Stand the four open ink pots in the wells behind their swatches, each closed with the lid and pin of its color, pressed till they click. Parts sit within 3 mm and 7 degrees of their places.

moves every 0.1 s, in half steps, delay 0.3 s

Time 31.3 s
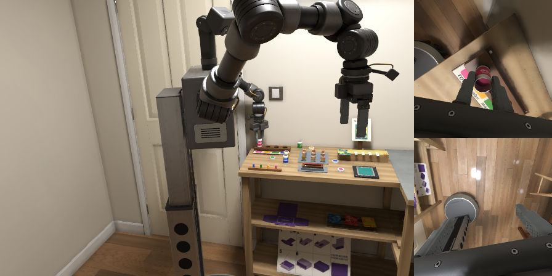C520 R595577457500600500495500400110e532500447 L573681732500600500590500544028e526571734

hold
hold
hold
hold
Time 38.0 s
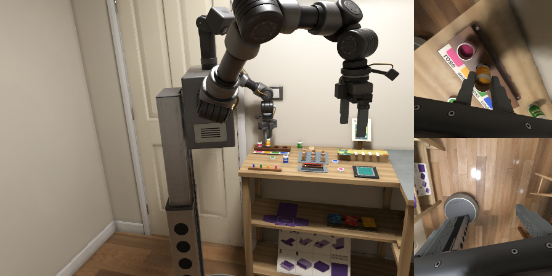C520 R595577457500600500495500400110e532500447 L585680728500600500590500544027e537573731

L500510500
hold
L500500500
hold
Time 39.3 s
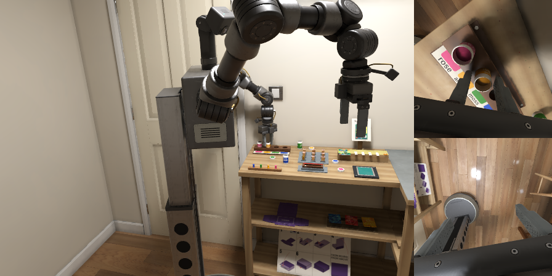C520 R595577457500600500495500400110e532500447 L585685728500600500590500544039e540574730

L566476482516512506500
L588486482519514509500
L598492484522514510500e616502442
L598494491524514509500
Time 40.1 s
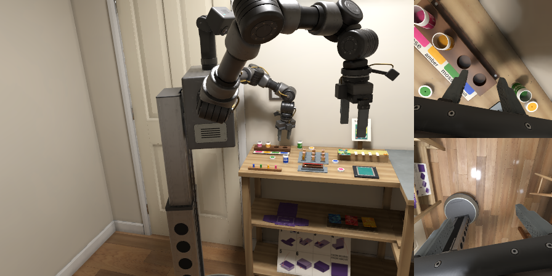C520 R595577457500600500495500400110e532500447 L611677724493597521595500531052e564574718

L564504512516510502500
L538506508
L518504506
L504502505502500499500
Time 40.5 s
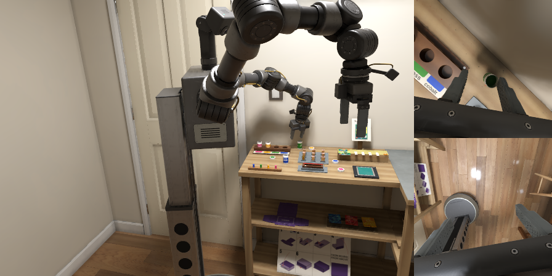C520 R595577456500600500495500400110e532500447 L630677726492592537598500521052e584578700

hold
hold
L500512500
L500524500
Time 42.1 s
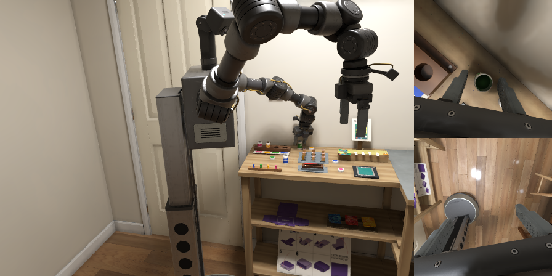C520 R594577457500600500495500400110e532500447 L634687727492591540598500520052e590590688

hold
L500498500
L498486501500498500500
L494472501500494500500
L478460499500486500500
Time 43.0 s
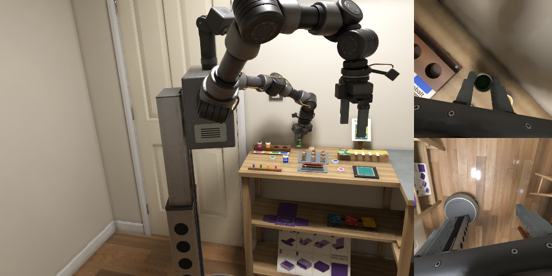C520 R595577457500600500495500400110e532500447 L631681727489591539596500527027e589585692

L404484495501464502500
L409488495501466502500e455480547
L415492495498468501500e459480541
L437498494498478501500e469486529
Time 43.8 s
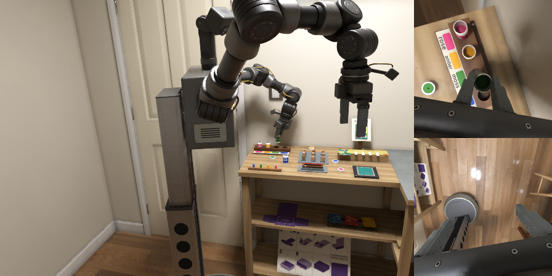C520 R594577457500600500495500400110e532500447 L598673725474592531576500565027e571574714

hold
L500502500
L500512500
L500526500
L500532500
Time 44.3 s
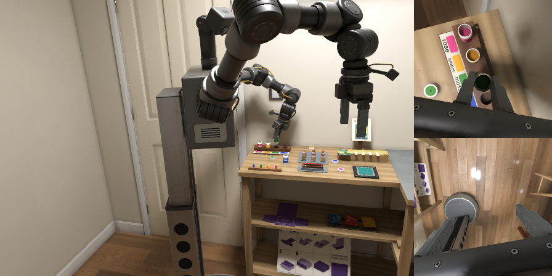C520 R595577457500600500495500400110e532500447 L597674724473591531575500566027e570574714

L502530499499500498500
L499528498
L500528500
L500526500
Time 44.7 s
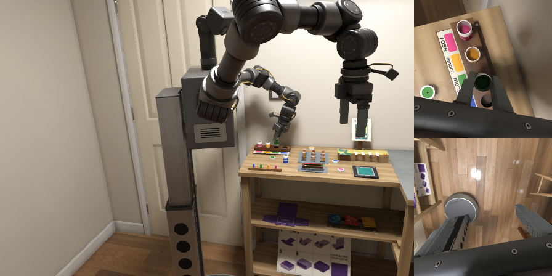C520 R594577457500600500495500400110e532500447 L597678725473591531575500566027e571577713

L500520500
L500512500
hold
hold
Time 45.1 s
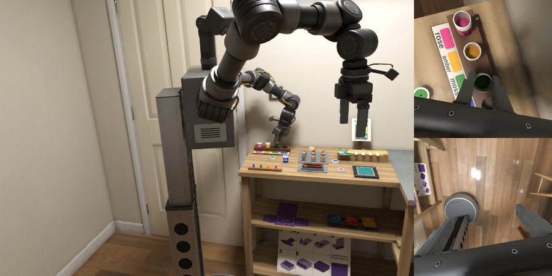C520 R594577457500600500495500400110e532500447 L597684724473591531575500566027e572580712

hold
L500498500500500500512
hold
hold
hold
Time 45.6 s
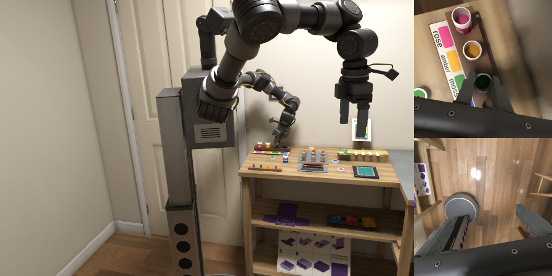C520 R594577457500600500495500400110e532500447 L597686724474591531575500566027e572581711

L499492498
L499478498
L500464489497496497500
L502458469493488494500
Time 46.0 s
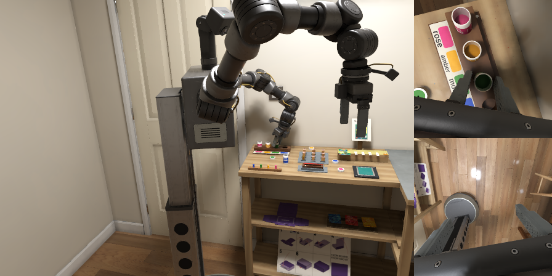C520 R595577457500600500495500400110e532500447 L597686724473591531575500566039e572581711

L503466442489480489513
L506480417485474485500
L506492406484470483500
L507498404486470482500
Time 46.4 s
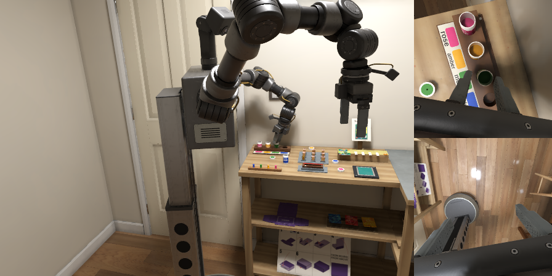C520 R595577457500600500495500400110e532500447 L597679722474593528573500569039e570577714

L506500402485470480500
L506500402485470480500
L507500404487470479500e498504501
L506502406490472481500
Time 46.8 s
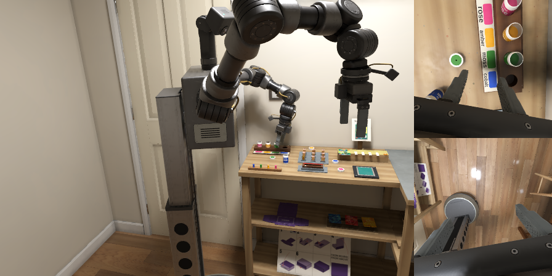C520 R594577457500600500495500400110e532500447 L598676703482597513557499582052e566576717

L506504421493478483500
L504508444495486489500
L502508469498494494500
L501504487497498499500
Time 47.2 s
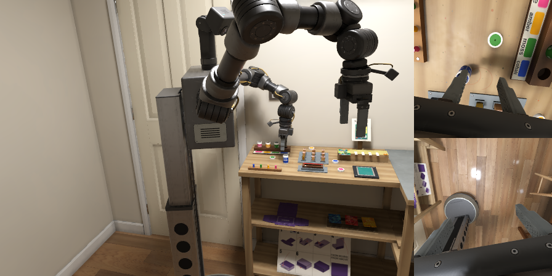C520 R594577457500600500495500400110e532500447 L600676683495600502539500592052e565577717

L499502498
hold
hold
hold
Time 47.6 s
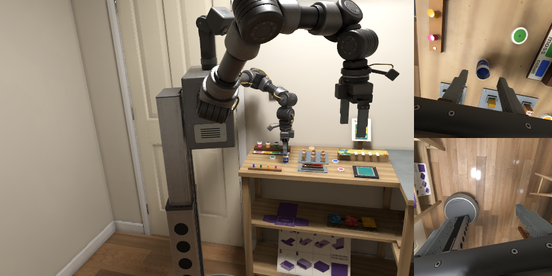C520 R595577456500600500495500400110e532500447 L600678674500600500532500595052e567579716

L500510500
L498522501
L498534501
L500538500
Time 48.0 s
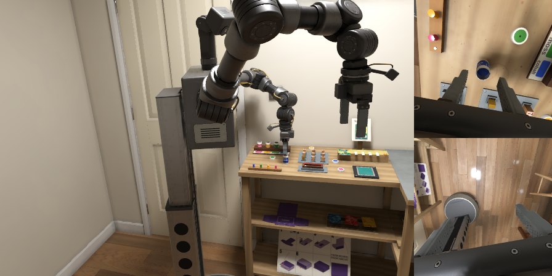C520 R594577457500600500495500400110e532500447 L600678674500600500532500595052e567579716

L500534500
L500522500
L500512500
hold
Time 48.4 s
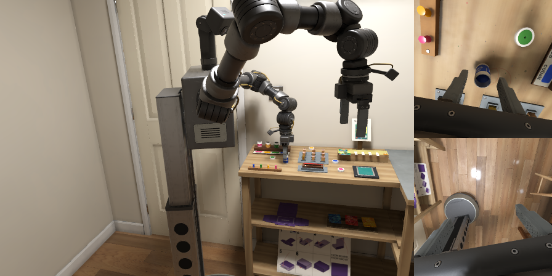C520 R594577457500600500495500400110e532500447 L600685674500600500532501595052e568582715

hold
L500498500502500499471
hold
L500500500500500500500
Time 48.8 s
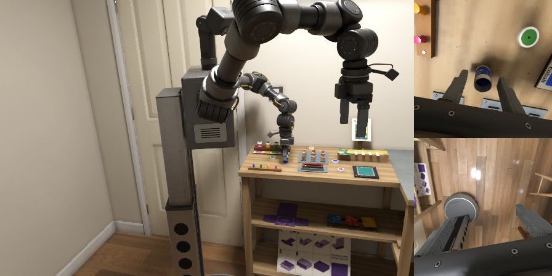C520 R594577457500600500495500400110e532500447 L600687674500600500532500595052e568584714

hold
hold
hold
L498498501
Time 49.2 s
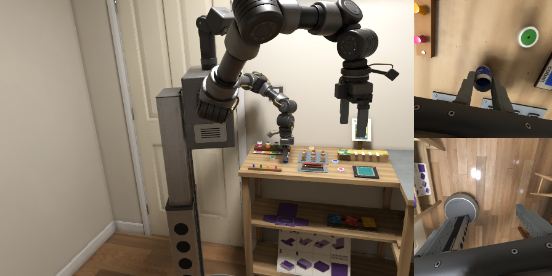C520 R595577457500600500495500400110e532500447 L600687674500600500532500595027e568584714

L499484503500498500500
L501470508500496500500
L506456530500492500500
L512450558500488500500
L518458584500484500500
L521472600500484500500e467474525
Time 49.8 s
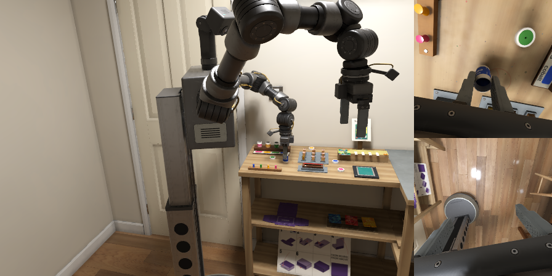C520 R595577457500600500495500400110e532500447 L600684675500600500531500595027e567582715

L522482608500484500500e470476521
L523486610500482500500
L521490604500482500500
L520490598502484499500
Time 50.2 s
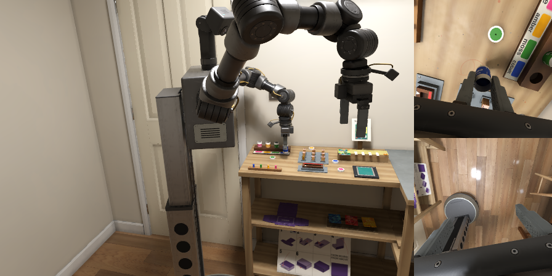C520 R594577457500600500495500400110e532500447 L604676691500600500521500598027e560576721

L516496574502490499500
L511502545
L505504522
hold
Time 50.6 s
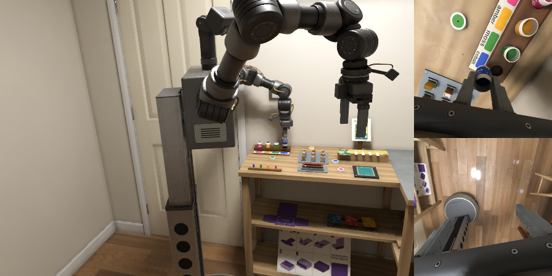C520 R595577457500600500495500400110e532500447 L608673713500600499509501600027e556574723

hold
hold
hold
L499514498500498500500
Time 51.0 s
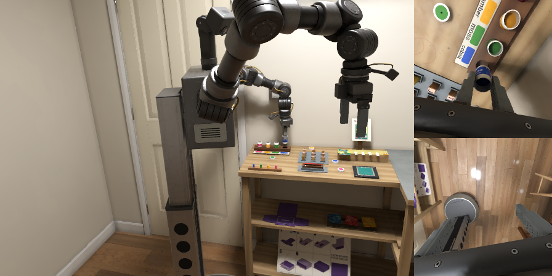C520 R595577457500600500495500400110e532500447 L610674720500600500507500600027e556574723

L499528498
L499532498
L500530500
L500530500
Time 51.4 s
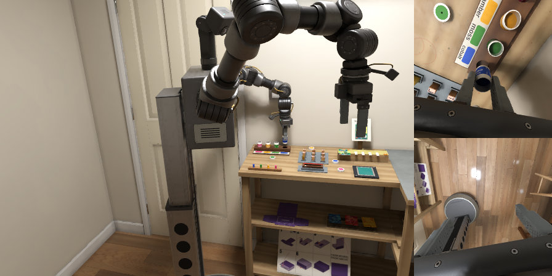C520 R594577457500600500495500400110e532500447 L610675719500600500507500600027e557575723

L500528500
L500524500
L500520500
hold
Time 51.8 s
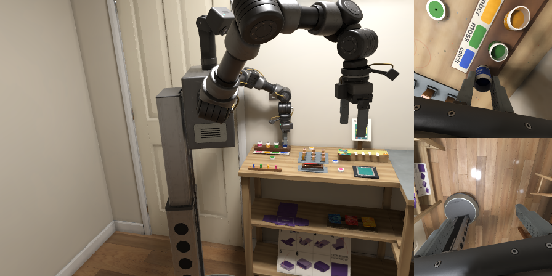C520 R595577457500600500495500400110e532500447 L610682719500600500506500600027e558578721

L500504500
L500500500
hold
L500500500500500500512
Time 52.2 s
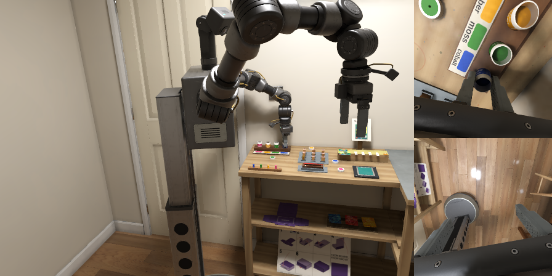C520 R595577457500600500495500400110e532500447 L610686719500600500506500600027e560580720

hold
hold
hold
L500496500
L500484500
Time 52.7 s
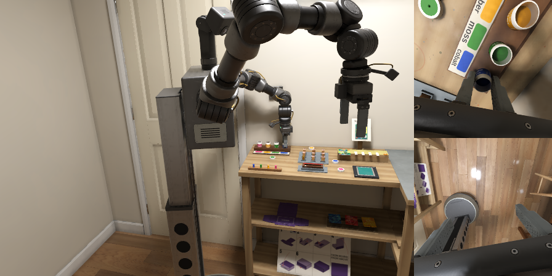C520 R594577457500600500495500400110e532500447 L610686719500600500506500600035e560581720

L501472497
L511464480500492500500
L526464459499482498514
L542476436499474498500
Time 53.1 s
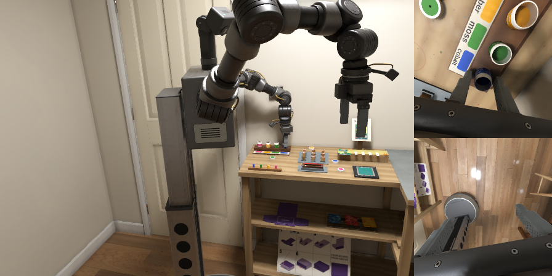C520 R595577457500600500495500400110e532500447 L610685719500600500506500600039e559580721

L553494421501470497500
L559504409501468497500
L558508412501468497500e559512451
L560508411500468496500e562514445
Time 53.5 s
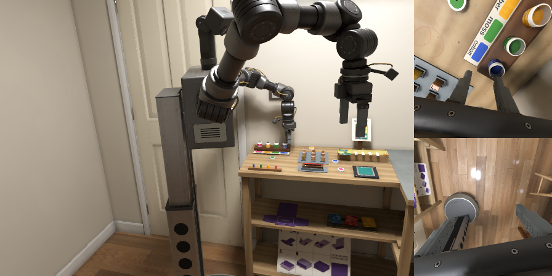C520 R594577457500600500495500400110e532500447 L614678712501600500495500600044e562578720

L558508412500468496500e562518441
L556508411501468497500e559522435
L558508412501466497500e557518430
L558508412501466497500
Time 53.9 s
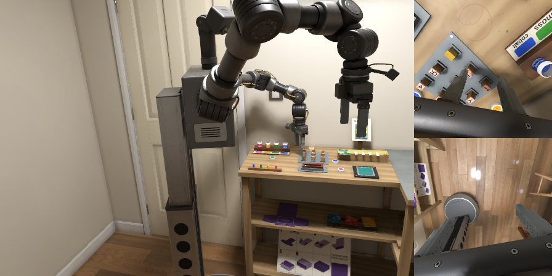C520 R595577457500600500495500400110e532500446 L627679693503600501472500596053e574581709

L558508412503468497500
L557508410503468497500
L557508410503468497500
L559506414503468497500
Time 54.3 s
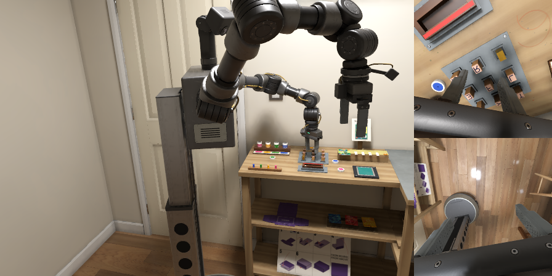C520 R595577457500600500495500400110e532500447 L639681674505600503449500586053e586585695

L559506414503468497500
L551508422503470497500
L544512429501474497500
L536512446502480499500e513512351
